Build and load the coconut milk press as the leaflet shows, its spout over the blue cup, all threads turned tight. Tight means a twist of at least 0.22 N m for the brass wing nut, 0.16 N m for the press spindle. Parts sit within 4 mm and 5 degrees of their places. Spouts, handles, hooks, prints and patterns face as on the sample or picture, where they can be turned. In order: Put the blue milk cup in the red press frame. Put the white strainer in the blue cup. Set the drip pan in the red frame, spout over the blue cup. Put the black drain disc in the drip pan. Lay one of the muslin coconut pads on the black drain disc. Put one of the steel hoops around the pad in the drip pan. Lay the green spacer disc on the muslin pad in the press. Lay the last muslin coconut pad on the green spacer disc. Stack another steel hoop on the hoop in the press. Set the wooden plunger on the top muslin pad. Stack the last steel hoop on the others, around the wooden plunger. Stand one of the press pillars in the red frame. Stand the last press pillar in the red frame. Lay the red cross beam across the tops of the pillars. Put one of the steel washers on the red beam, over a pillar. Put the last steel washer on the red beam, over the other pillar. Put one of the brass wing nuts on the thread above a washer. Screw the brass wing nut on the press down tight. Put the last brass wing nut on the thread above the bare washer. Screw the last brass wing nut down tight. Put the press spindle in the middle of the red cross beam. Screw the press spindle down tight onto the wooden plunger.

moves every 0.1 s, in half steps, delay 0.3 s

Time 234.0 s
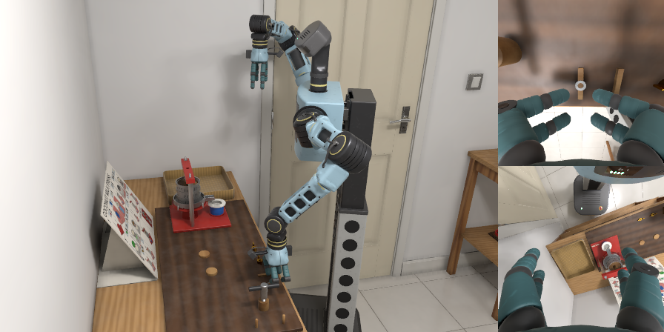C524 R515615706500600500486500401112t519434631i519566631m481566631r481434631e550583770 L526739554500600501478500597026t519521609i519479609m481479609r481521609e572624542

L502518502
L502512502
hold
hold
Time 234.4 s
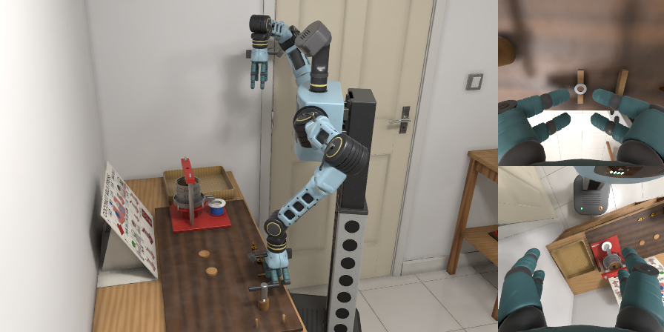C524 R515615706500600500486500401112t519434631i519566631m481566631r481434631e550583771 L526742554500600501478500597026t519521609i519479609m481479609r481521609e569625541

hold
Lt500495500i500505500m500505500r500495500
L502500500
Lt500495500i500505500m500505500
Lt500495500i500505500m500505500r500495500
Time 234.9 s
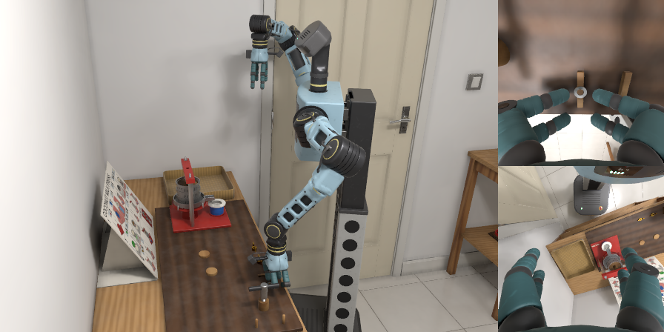C524 R515615706500600500486500401112t519434631i519566631m481566631r481434631e550583771 L526743554500600501478500597026t519521609i519479609m481479609r481521609e568626541

Lt500495500i500505500m500505500r500495500
Lt500495500i500505500m500505500r500495500
Lt500495500i500505500m500505500r500495500
Lt500501500i500499500m500505500r500495500
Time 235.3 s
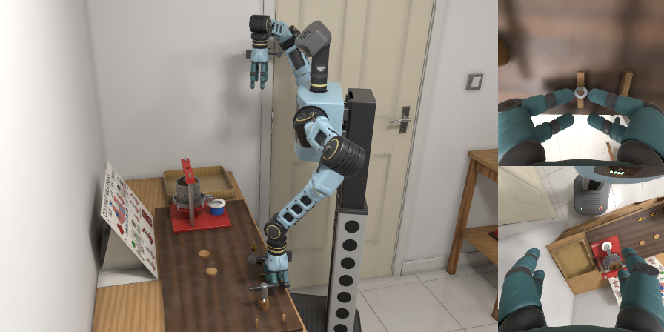C524 R515615706500600500486500401112t519434631i519566631m481566631r481434631e550583770 L526744554500600501478500597013t519514609i519485609m481485609r481515609e568626541

Lt500501500i500499500m500505500r500495500
Lm500505500r500495500
Lm500505500r500495500
Lt500498499i500503499m500501499r500499499
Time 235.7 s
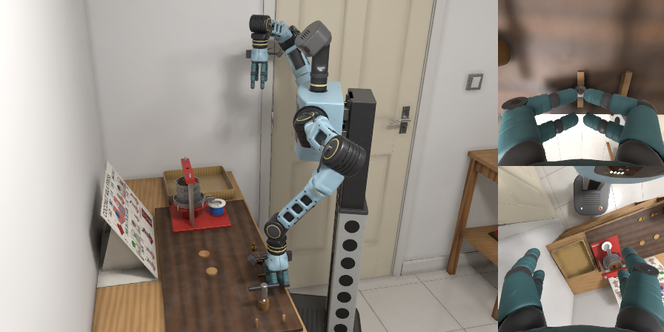C524 R515615706500600500486500401112t519434631i519566631m481566631r481434631e550583770 L526743554500600500478500597007t519511609i519488609m481490609r481509609e568626541

hold
Lt500497499m500501498r500499498
hold
hold
hold
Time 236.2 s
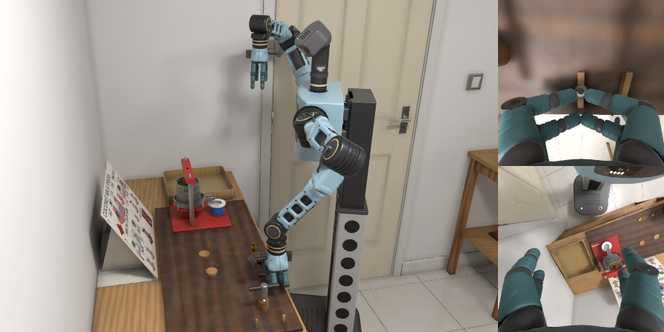C524 R515615706500600500486500401112t519434631i519566631m481566631r481434631e550583770 L526744554500600501478500597006t519511608i519489608m481493609r481507609e568626541

Li500502499
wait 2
L499480506
L492458511
L478438529m500502499r500498499e533486509
L463428549
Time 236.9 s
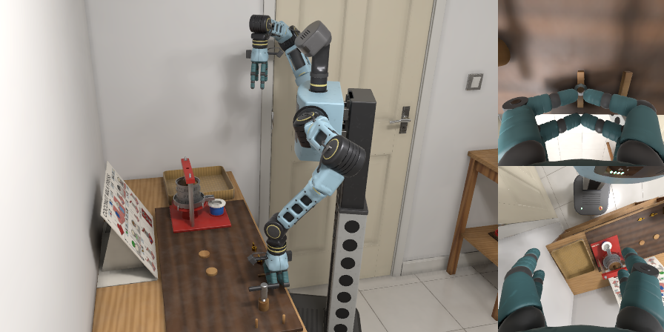C524 R515615706500600500486500401112t519434631i519566631m481566631r481434631e550583770 L526743554500600501478500597004t519510608i519489608m481493609r481507609e568625541

L446428571i500501500
L434432584
L425436591
L424440595t500499500
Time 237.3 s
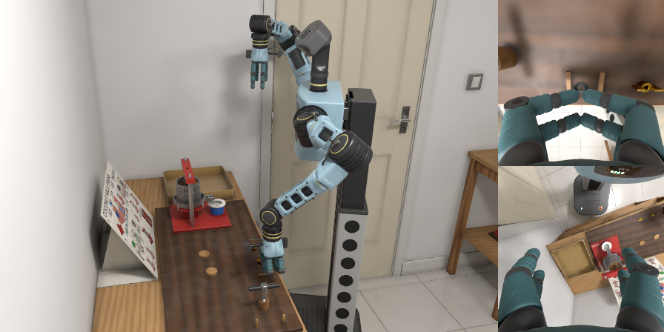C524 R515615706500600500486500401112t519434631i519566631m481566631r481434631e550583771 L520731562500600500478500597003t519509608i519490608m481493609r481506609e572623542

L424440595
L424440595
L426440595i500501500m500502499r500498499
L426440595
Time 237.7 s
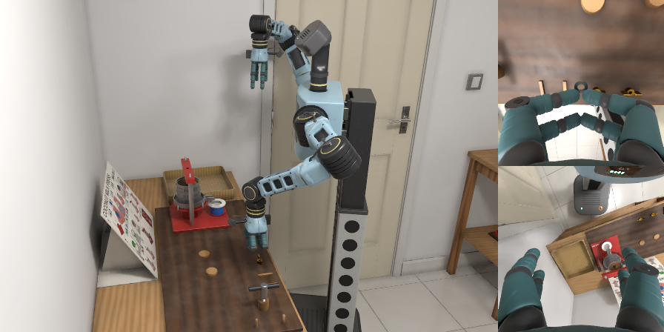C524 R515615706500600500486500401112t519434631i519566631m481566631r481434631e550583771 L507720578500600500478500597002t519509608i519491608m481493609r481506609e561628540

L426440595
L426440595
L424440595500500502500
L426440595m500503499e378500548
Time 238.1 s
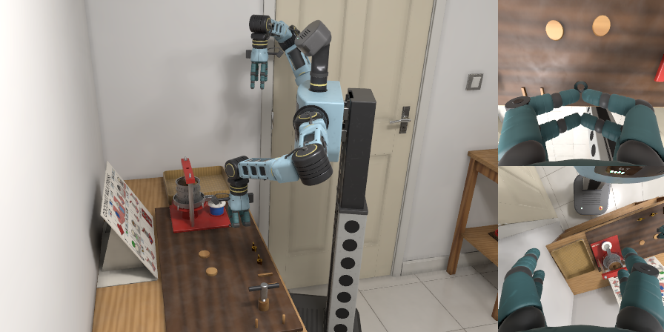C524 R515615706500600500486500401112t519434631i519566631m481566631r481434631e550583771 L493709595501600500478500597001t519509608i519491608m481493609r481506609e542632541

L426440595
L427438593r500497499
L427440593t500499500
L427442593i500501500
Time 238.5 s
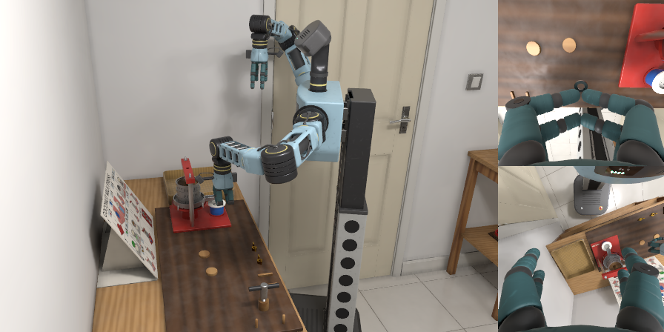C524 R515615706500600500486500401112t519434631i519566631m481566631r481434631e550583771 L479698612500600500478500597001t519508608i519491608m481494609r481506609e520633549

L429448591
L434454586
L458470557m500503498r500497498
L482486526
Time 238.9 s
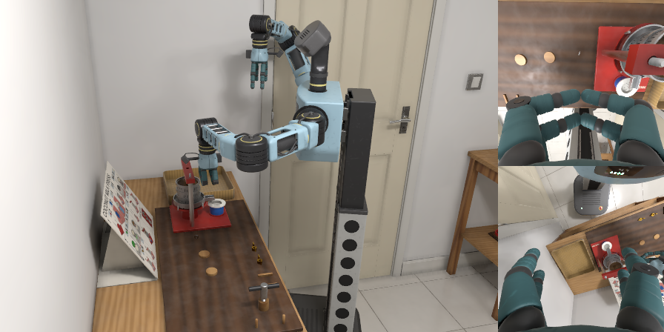C524 R515615707500600500486500401112t519434631i519566631m481566631r481434631e550583771 L466688629501600500478500597000t519508608i519492608m481494609r481506609e503631563

L497496504500500502500i500501499
hold
hold
Lt500499500
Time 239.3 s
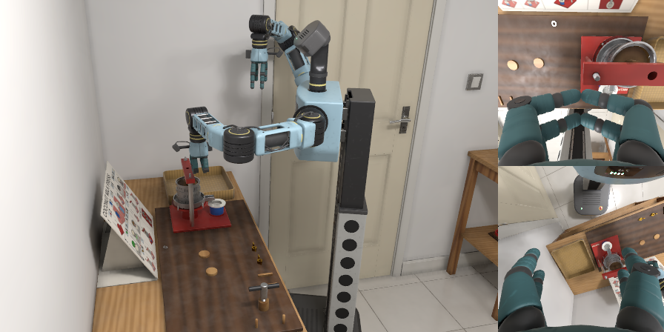C524 R515615707500600500486500401112t519434631i519566631m481566631r481434631e550583771 L460684637500600500478500597000t519508608i519492608m481494609r481506609e498629570

hold
L493496489t500501500i500499500m500500499r500500499
L481494473t500508501i500493501m500493500r500507500
L461492448t500511501i500488502m500486500r500514500
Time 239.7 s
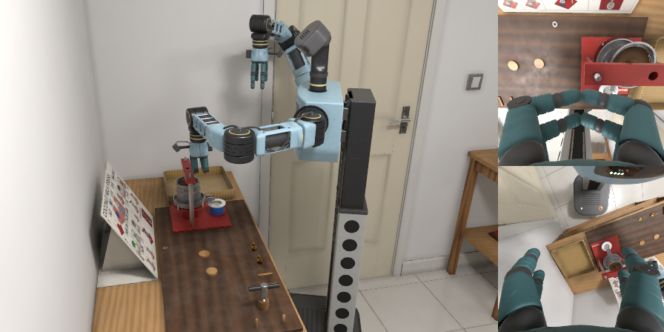C524 R515615707500600500486500401112t519434631i519566631m481566631r481434631e550583771 L460684637500600499478501597000t519507608i519492608m481494609r481506609e498629570

L441496427t500512500i500488501m500486500r500514500
L431510416t500508500
L431530416
L441562427i500498500
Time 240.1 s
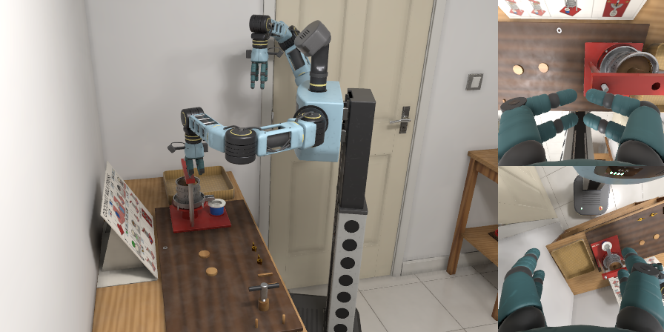C524 R515615707500600500486500401112t519434631i519566631m481566631r481434631e550583771 L453683629500600500478500597017t519517609i519483609m481484609r481516609e499629568

L455592443
L467616459
L476630468
L483638475
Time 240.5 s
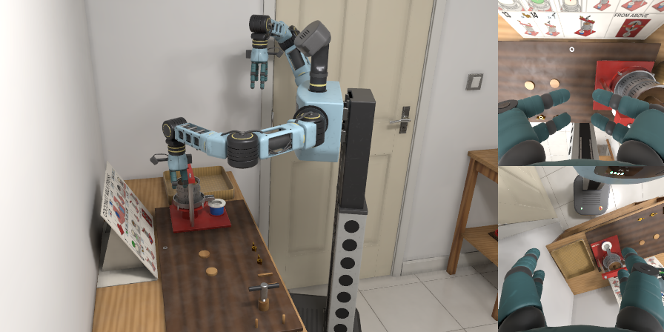C524 R515615706500600500486500401112t519434631i519566631m481566631r481434631e550583771 L441696615501600500478500597025t519521609i519479609m481479609r481521609e500633567

L485640478
L487634480
L488626482
L492604487
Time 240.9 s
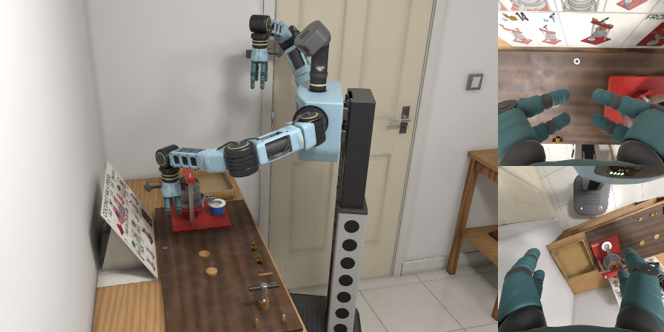C524 R515615706500600500486500401112t519434631i519566631m481566631r481434631e550583771 L437717610501600500478501597026t519521609i519479609m481479609r481521609e499642570

L493580491
L497548495
hold
L502506500
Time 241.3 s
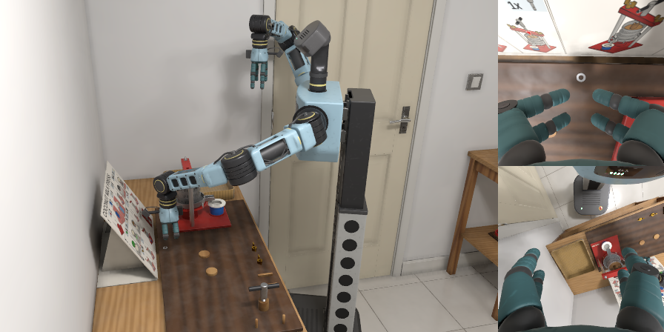C524 R515615706500600500486500401112t519434631i519566631m481566631r481434631e550583771 L435737607501600499478501597026t519521609i519479609m481479609r481521609e497651576

hold
hold
hold
hold
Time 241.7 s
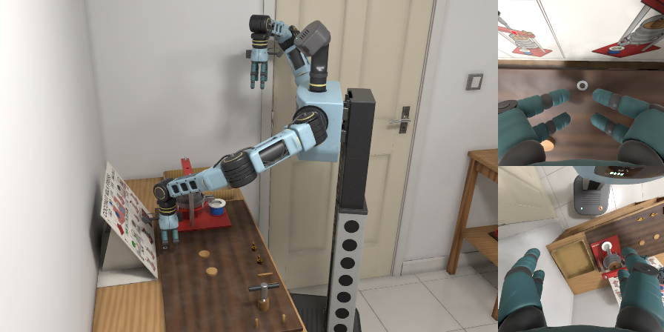C524 R515615707500600500486500401112t519434631i519566631m481566631r481434631e550583771 L434740607500600499478501597026t519521609i519479609m481479609r481521609e497652578

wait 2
L502500500
L502502500
L502506500
L504508503
L504508503
L504508503
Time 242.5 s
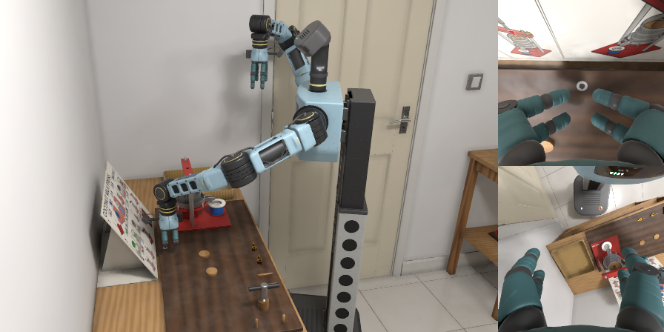C524 R515615707500600500486500401112t519434631i519566631m481566631r481434631e550583771 L434741607500600499478501597026t519521609i519479609m481479609r481521609e497653578

L502508500
L502510500
L502510500
L504510501
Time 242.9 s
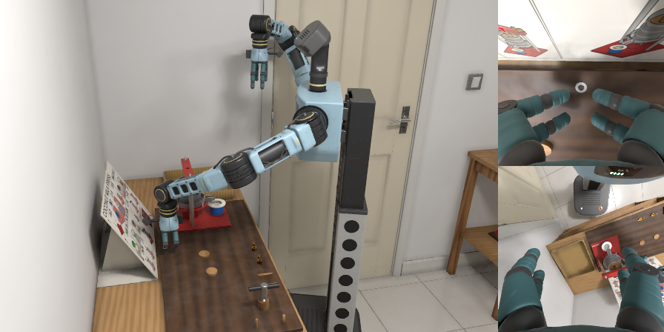C524 R515615707500600500486500401112t519434631i519566631m481566631r481434631e550583771 L435742607500600499478501597026t519521609i519479609m481479609r481521609e497653579

L504510501
L502512500
L502510500
L502498500
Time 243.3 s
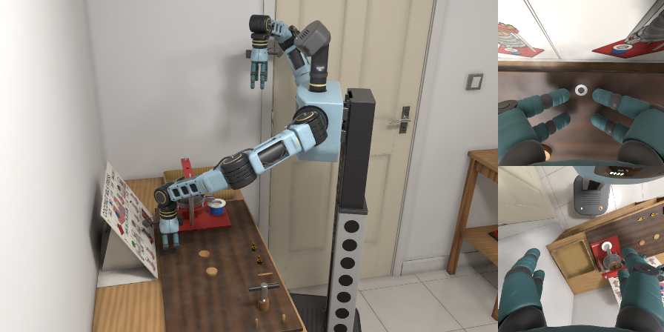C524 R515615707500600500486500401112t519434631i519566631m481566631r481434631e550583771 L435745607500600499478501597026t519521609i519479609m481479609r481521609e497655580

Lm500501500
hold
hold
hold
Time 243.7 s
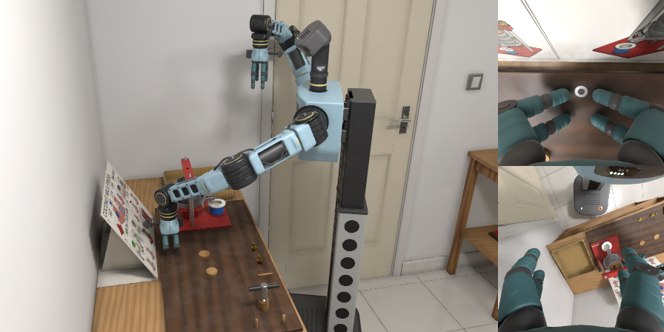C524 R515615707500600500486500401112t519434631i519566631m481566631r481434631e550583771 L435745607500600499478501597025t519521609i519479609m481478609r481521609e497655580

hold
Lt500499500i500501500m500501500r500499500
Lt500495500i500505500m500505500r500495500
hold
Lt500495500i500505500m500505500r500495500
Lt500495500i500505500m500505500r500495500
